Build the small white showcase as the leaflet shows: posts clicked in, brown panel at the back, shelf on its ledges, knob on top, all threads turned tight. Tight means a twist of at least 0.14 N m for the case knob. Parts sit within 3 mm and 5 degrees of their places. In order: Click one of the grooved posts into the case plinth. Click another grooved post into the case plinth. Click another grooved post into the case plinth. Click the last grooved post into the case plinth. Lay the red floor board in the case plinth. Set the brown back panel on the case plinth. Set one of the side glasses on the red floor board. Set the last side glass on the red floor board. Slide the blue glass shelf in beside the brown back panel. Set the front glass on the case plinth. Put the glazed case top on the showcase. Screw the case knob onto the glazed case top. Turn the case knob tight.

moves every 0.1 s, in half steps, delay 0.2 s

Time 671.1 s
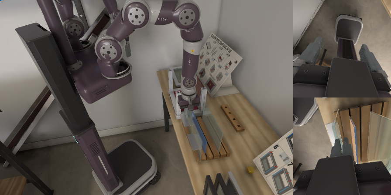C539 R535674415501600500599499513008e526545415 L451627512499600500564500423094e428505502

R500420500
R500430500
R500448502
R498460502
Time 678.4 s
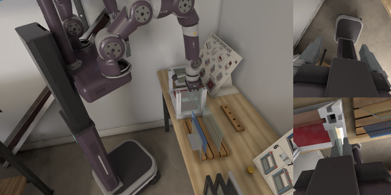C539 R543671443499600500509500400008e526547438 L450627512499600500564500423094e428505502

hold
R498498500500500500512
hold
hold
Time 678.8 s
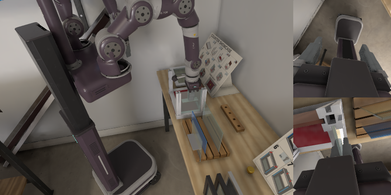C539 R543672443499600500509500400009e527547438 L450627512499600500564500423094e428505502

hold
R498496500
R498484500
R498468500
R498450500
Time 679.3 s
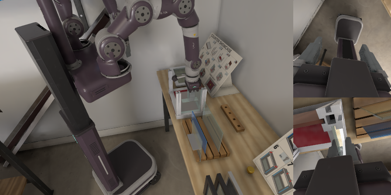C539 R543671443499600500509500400020e526546438 L450627512499600500564500423094e428505502

R496436499
R496432499
R497434495500496500510
R496452479500484500500
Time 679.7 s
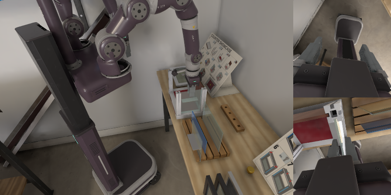C539 R543660443500600500509500400020e522534436 L450627512499600500564500423094e428505502

R495474460500472502500
R497490453500466502500
R495498452500464500500
R495498452500464500500
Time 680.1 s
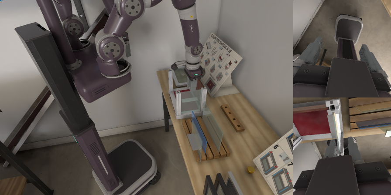C539 R543651437500600500524500403030e520528430 L450627512499600500564500423094e428505502

R493498452498466500500
R493500452498464500500
R495500452500464500500
R495500450500464500500
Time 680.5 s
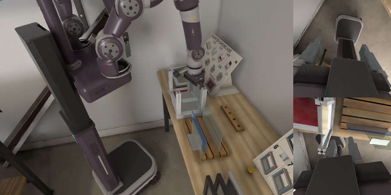C539 R542651427500600500550500413030e521528423 L450627512499600500564500423094e428505502

R493500450498466500500
R493500452498466500500
R493500452500464500500
R495500452500464500500
